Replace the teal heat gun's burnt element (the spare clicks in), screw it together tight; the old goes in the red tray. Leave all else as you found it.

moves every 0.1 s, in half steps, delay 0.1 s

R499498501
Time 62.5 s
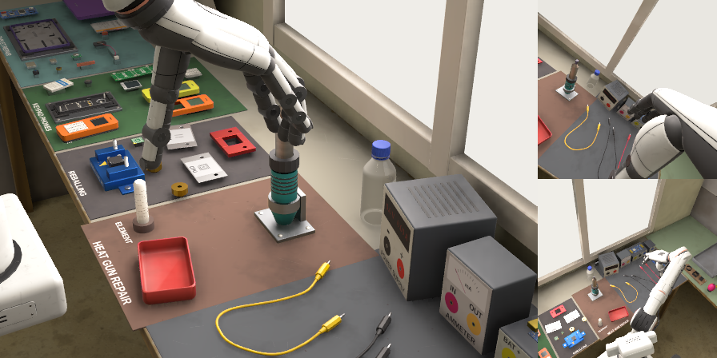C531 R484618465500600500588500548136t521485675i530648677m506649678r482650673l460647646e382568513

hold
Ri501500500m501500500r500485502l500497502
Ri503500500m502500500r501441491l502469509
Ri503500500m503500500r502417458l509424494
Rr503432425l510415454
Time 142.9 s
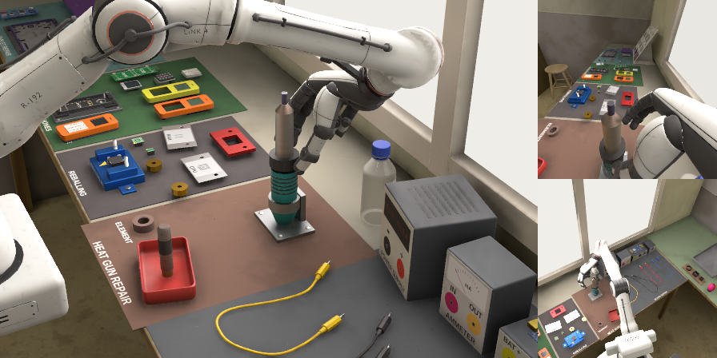C531 R507678564450586491481499598076t518516676i533613678m509613678r486557594l470555585e451604525

R501498475t506502500
R525500474t500504500
R513500488t497505500
hold
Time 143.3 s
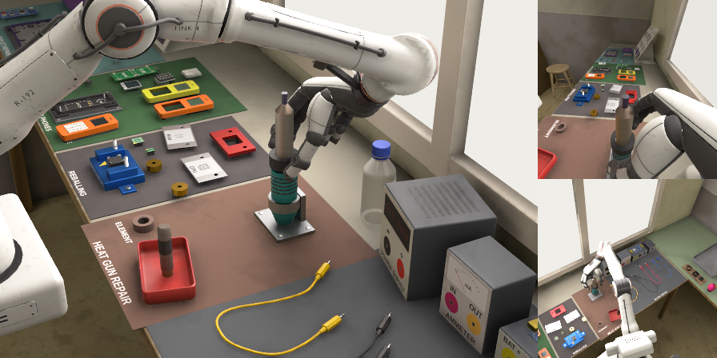C531 R507678559450586491481500598075t524517677i533613678m509613678r486557594l470555585e449601523

hold
R503498503
R527498529
R551498557
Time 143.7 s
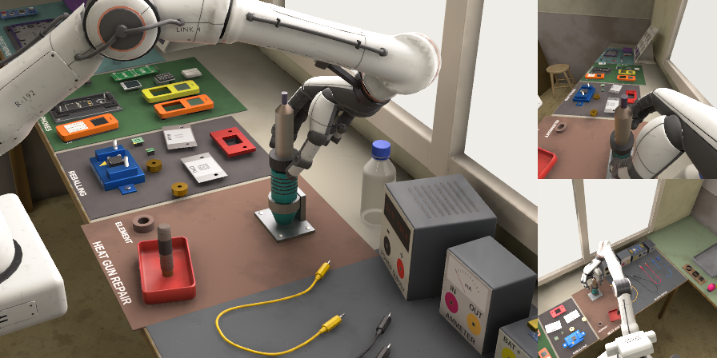C531 R508678560450586491481500598072t522520677i533613678m509613678r486557594l470555585e450602523

R530500582
R487500594
R454496571
R444496522
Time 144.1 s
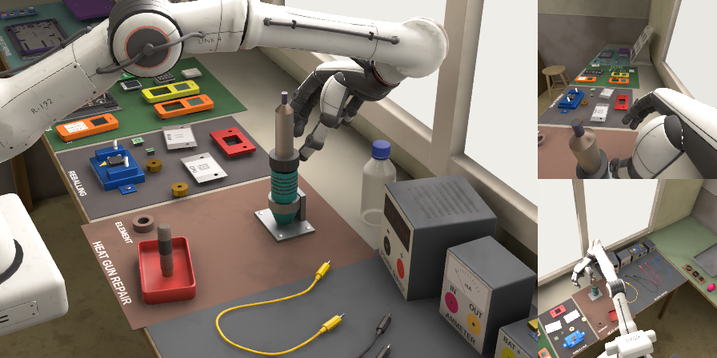C531 R511678578449585490481500598072t522520677i533613678m509613678r486557594l470555585e455612530

R478496482
R525498463
R533500442t503493501
R507502422t503490501
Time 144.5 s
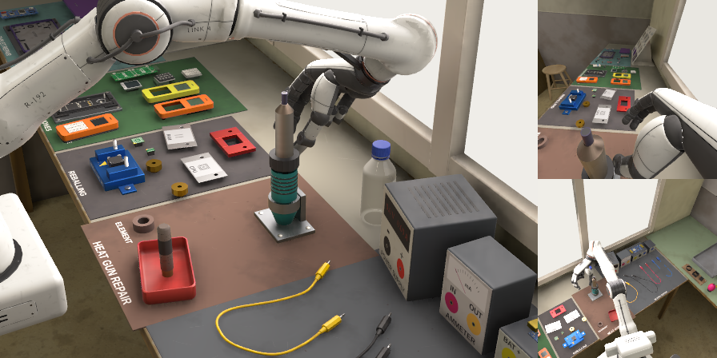C531 R510678575450586490481500598064t519528676i533613678m509613678r486557594l470555585e452607530

R464500432t506487501
R433500458t509491501
R455498476499502501500t508498501
R506498475t505502500
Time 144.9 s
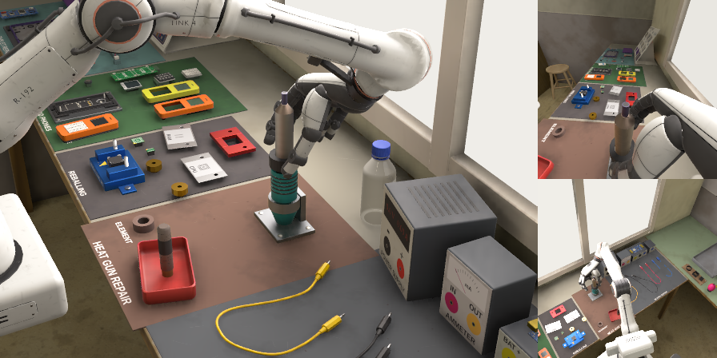C531 R503678563450586491481500598078t522514677i533613678m509613678r486557594l470555585e448600524

R547500497t500504500
R561500539t497505500
R544502573
R500502593t498502500
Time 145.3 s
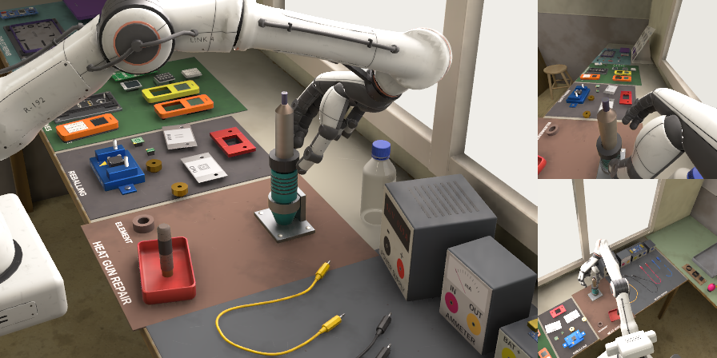C531 R513678566449586491482500598073t523519677i533613678m509613678r486557594l470555585e453608525

R461498581
R444494537
R463496493
R512496466
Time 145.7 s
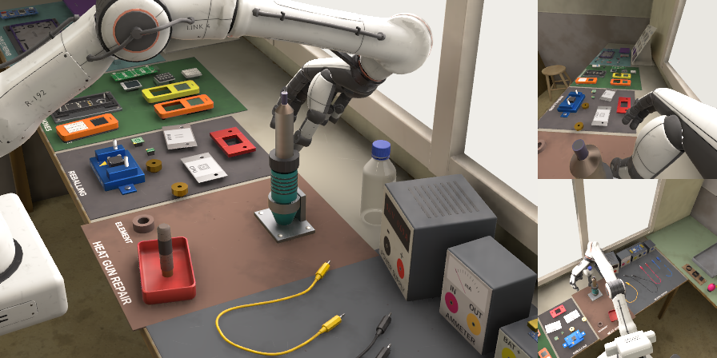C531 R506678579450586490481501598069t518523676i533613678m509613678r486557594l470555585e451606531

R536500447
R516502427t504490500
R475500427t505487501
R441496452t508489501
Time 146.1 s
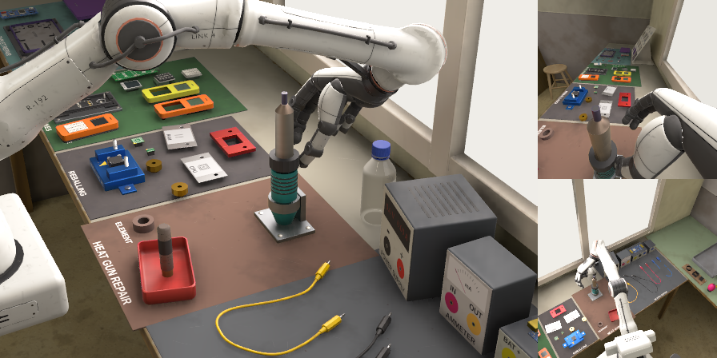C531 R511678568450586491481500598065t514527675i533613678m509613678r486557594l470555585e453608527

R443500469t514488502
R485498473t515497501
R536498488t504503500
R560500526t497505500
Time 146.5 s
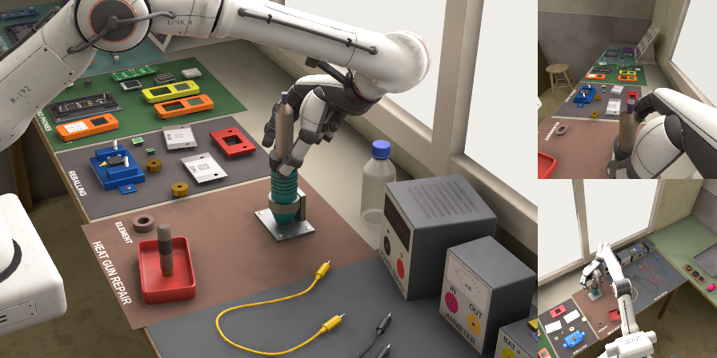C531 R505678560450586491482500598078t527514677i533613678m509613678r486557594l470555585e447599523

R555500564t495506500
R514500591t496504500
R472500590
R447496552
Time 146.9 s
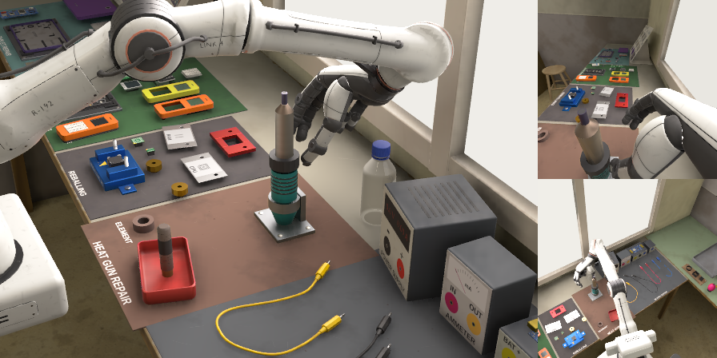C531 R513679575449585490482500598072t522520677i533613678m509613678r486557594l470555585e456612529

R453496506
R495496474
R531498454
R525500433t503491501
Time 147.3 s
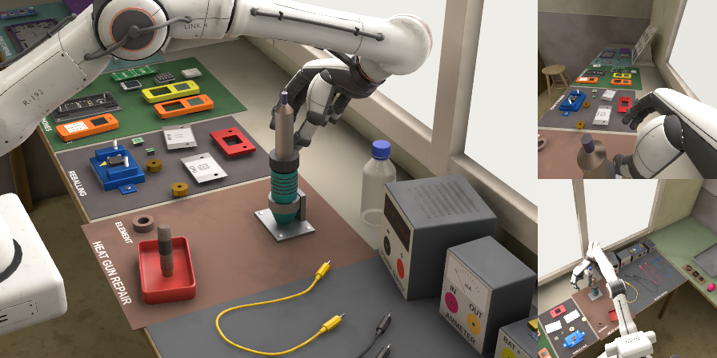C531 R508678576450586490481500598063t519529676i533613678m509613678r486557594l470555585e451605531

R491500423t504488501
R449498443t508487501
R436500464t513485502
R471498472t515495501
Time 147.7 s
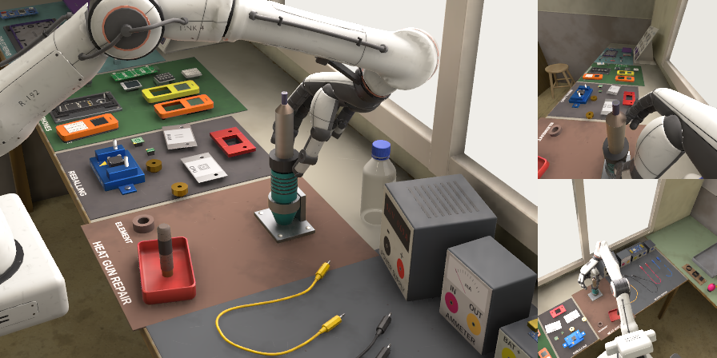C531 R506678564450586491481500598077t516514676i533613678m509613678r486557594l470555585e450603525

R515498472t507501500
R523500481t498505500
Rt495506500
hold
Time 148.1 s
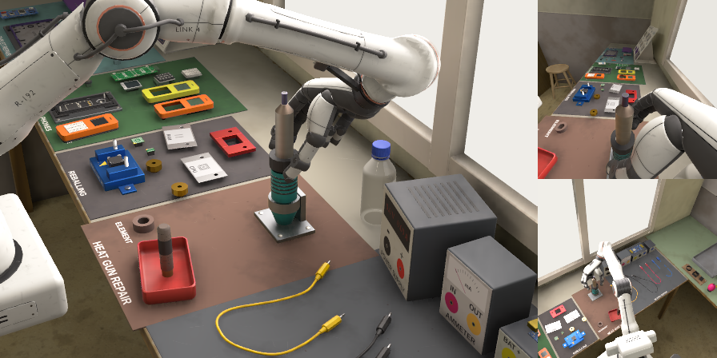C531 R507678559450586491482500598075t525516677i533613678m509613678r486557594l470555585e449602523

hold
R494498500502494496500t499503500i500497500m500497500
R494496500502488490500t499505500i500495500m500495500
R492494500503486489500
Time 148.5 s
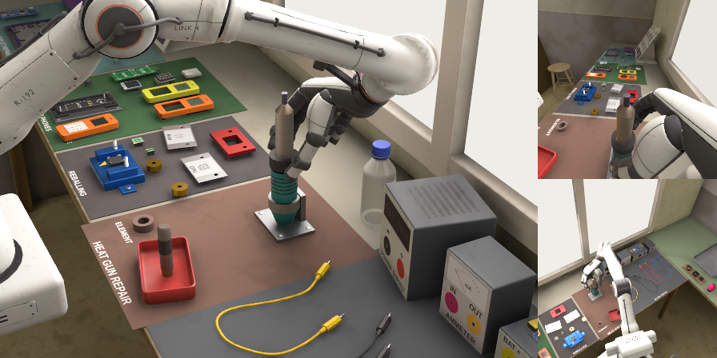C531 R506678559452587490479500598069t521521677i533611678m509611678r486557594l470555585e449601523

R490494501503488489500t500504500i500495500m500495500
R493498501502488490500t500504500i500495500m500495500
R496496501502488490500t500504500i500495500m500495500
R497498500502492493500t500504500i500495500m500495500
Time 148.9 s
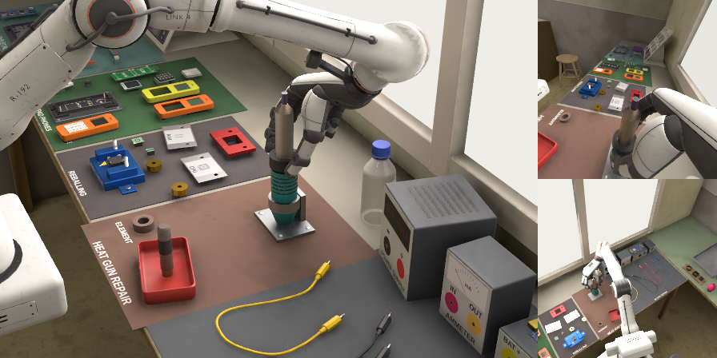C531 R506678559460591487470500595057t521526677i533605678m509605678r486557594l470555585e446598524

Rt500505500i500495500m500496500
Rt500505500i500495500m500496500
Rt500505500i500495500m500496500
Rt500500499i500495500m500496500
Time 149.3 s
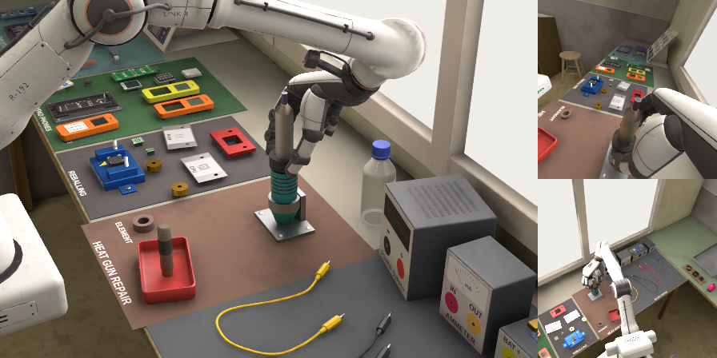C531 R506678559462592487467500594048t521530677i533599678m509600678r486557594l470555585e445597524

Rt500507498i500497499m500498499
Rt502523495i499491498m499492497r500500496l500501497
Rt503537490i498484496m499485495l501500496
Rt504541488i498481495m499483494r500500496l501501496
Ri498480495m500482494r500500496l501501496
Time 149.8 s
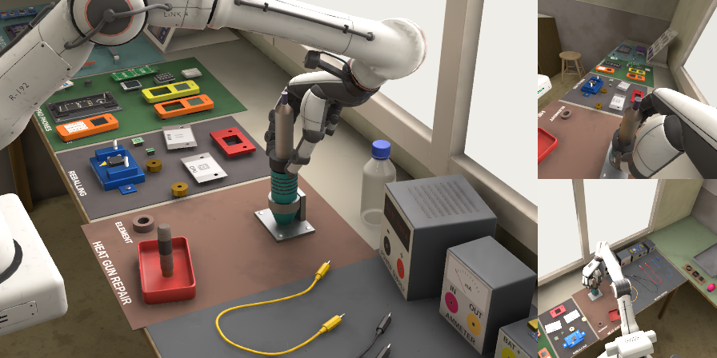C531 R506678559462592487467500595043t521533676i534597678m509598677r486557590l470556582e445597524

R497498500500502500500i497480494r500500496
R499498499500516500500r500501496l501501497
R499498496500532500500t504540487r500501496l500501497
R499498496500540500500
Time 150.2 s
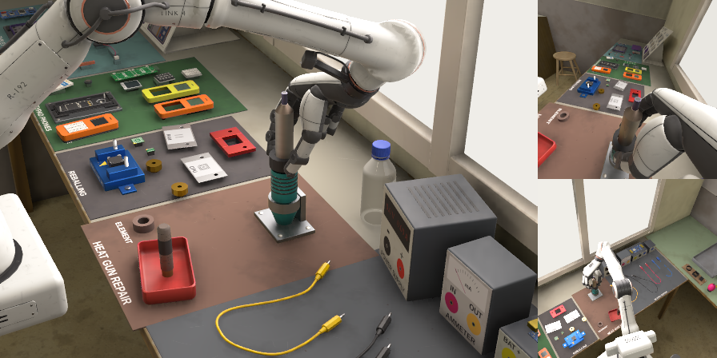C531 R506678559461591489475500597043t519533676i534597678m510598678r486558586l470557577e445596523

R500498497501540499500t508539488m498480493r500501496l500501497
R500498497501540499500
R500500497501542499500t514538488m498478491r499501497l500501497
R500500497503544500500
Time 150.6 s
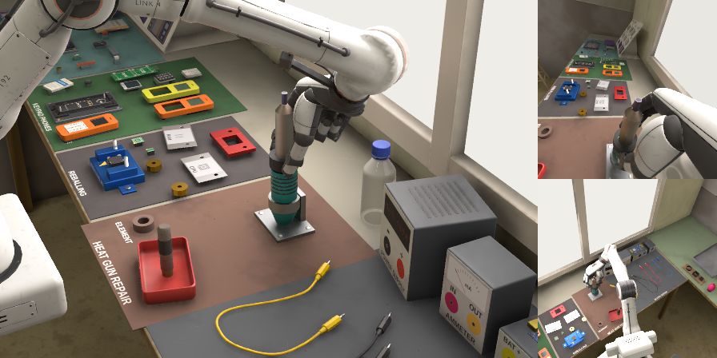C531 R505678559459591500503501600041t512535675i535596678m509599678r486559582l470558574e438590519

R500500497503540497500t519537489r499502498l500501499
R501500499503528497500
Rt522537489i496480494r500502499
R494500500
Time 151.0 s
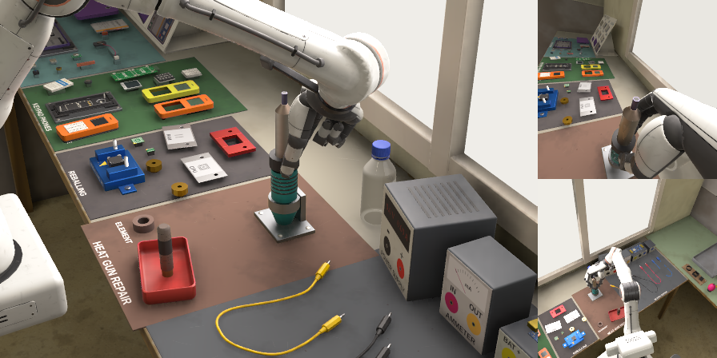C531 R506678558461592510524500597040t511536675i535597678m509597677r485560580l469560572e431584517

Rt522538488i496479493m499482493
Rt517529493i497484496m499486495
Rt506510499i499494499m500495499
R493498501t500499500i500501500m501500500
Rt500499500m500501500
R497496500t501498500i500502500m500501500
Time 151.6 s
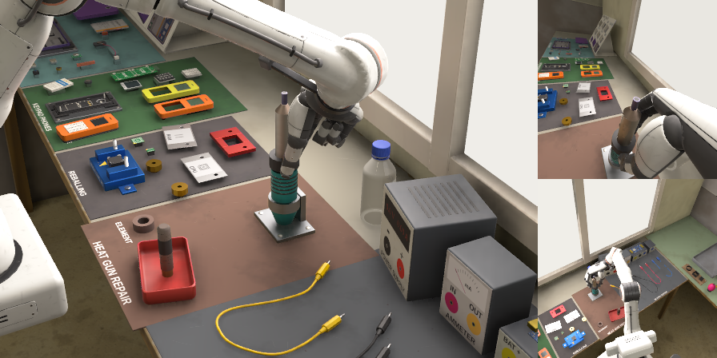C531 R506678559461592510525500597043t510534675i535598678m509598678r486561579l469560572e431584517

R506480497t502498500i500502500m500502500
R517460495t504495501i500506500m500505500r500499502l500499502
R530438491t507490501i499510500m500511500l500500504
R540422487t507486501i499514500m500515500r500497508l500498505
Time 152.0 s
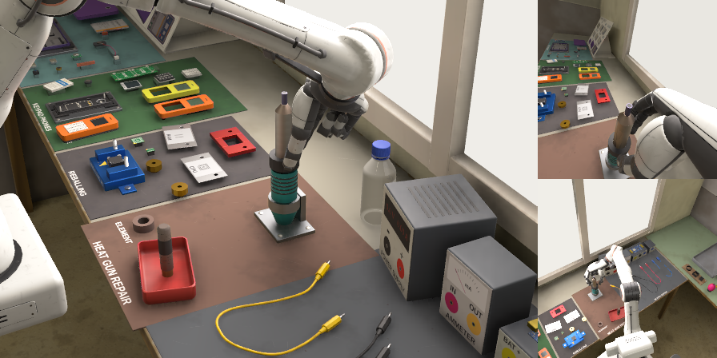C531 R509672558461592511526500597051t513530676i535603678m509602678r486560581l469559573e431584516

R544412486t506484501i499516500m500517500r500498506l501497508
R544410486t503485501i499515500m500515500
R544410489t502490500r500500503l500500504
R543414487r500500503l501500503
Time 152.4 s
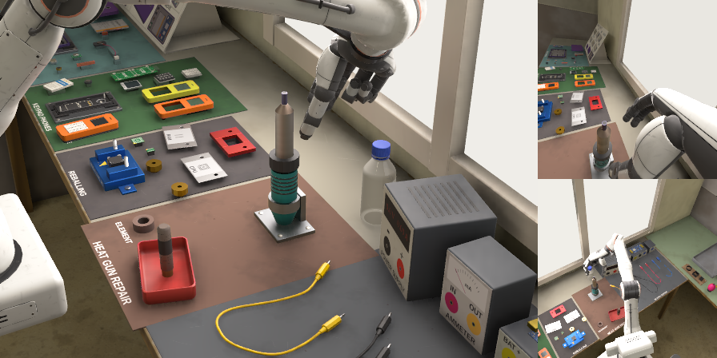C531 R519653555461592511526499597091t520511677i534623678m509623678r486558588l469556582e435587515

R533434491r500500503
R521454494r500500503
R510476496r500500503l501499501
hold
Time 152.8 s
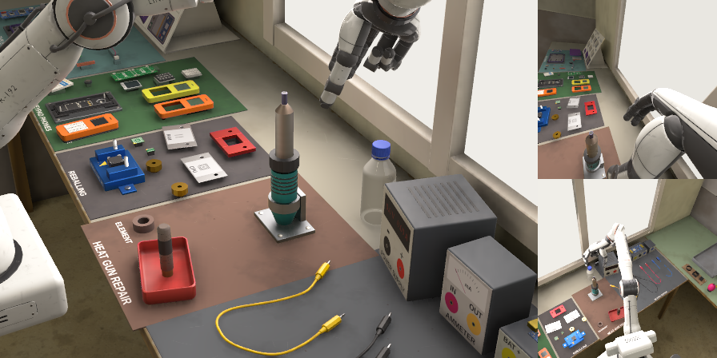C531 R526640553461592511526499597095t521508676i533625678m509625678r486558592l470556584e443595514

Rr500499502
hold
hold
hold
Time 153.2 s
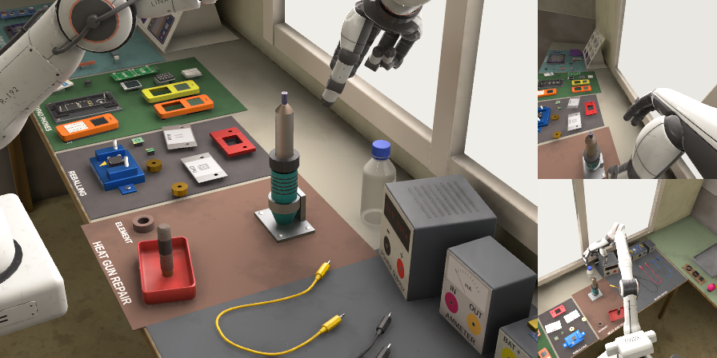C531 R526640553461592511526500597095t521508676i533625678m509625678r486557594l470555585e444595514

hold
hold
hold
hold
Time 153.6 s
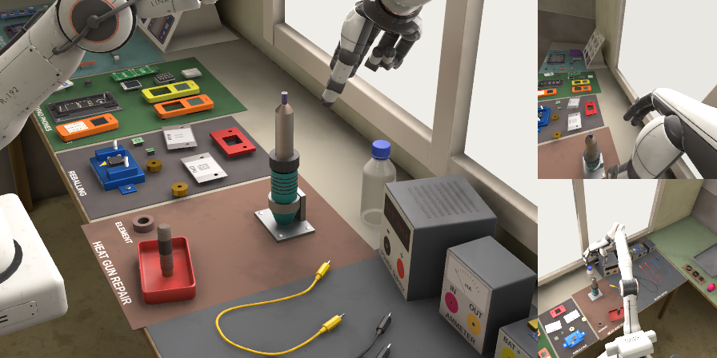C531 R526640553461591511526500597095t521508676i533625678m509625678r486557594l470555585e444596514

done
